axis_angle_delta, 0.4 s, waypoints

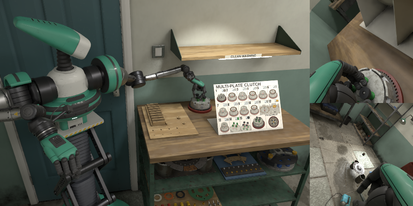R 485 -203 278, 13 2 -99, 97 21 13, 5, tips 15 32 125, 16 61 126, 7 43 74, -10 40 66, -21 39 59. L 140 841 105, -1 1 -100, -66 -76 0, 26, tips 16 -26 124, 24 -67 125, 6 -67 125, -10 -40 65, -21 -39 59. Base. Camera 1076 -389 801, -67 59 -44, 66 75 0

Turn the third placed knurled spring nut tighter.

right position: 0.0 0.0 0.0; gripper: 0.5; thumb: 0.0 0.0 0.0; index: 0.1 0.0 0.0; middle: 0.0 0.0 0.0; ring: 0.0 0.0 0.0; little: 0.0 0.0 0.0
left position: 0.1 0.1 0.8; rotation: -0.04 0.00 1.00 7.3; gripper: 2.7; thumb: 0.0 0.0 0.0; index: 0.0 0.0 0.0; middle: 0.0 -0.3 0.2; ring: 0.0 0.0 0.1; little: 0.0 0.0 0.0
base: 0.0 0.0 0.0
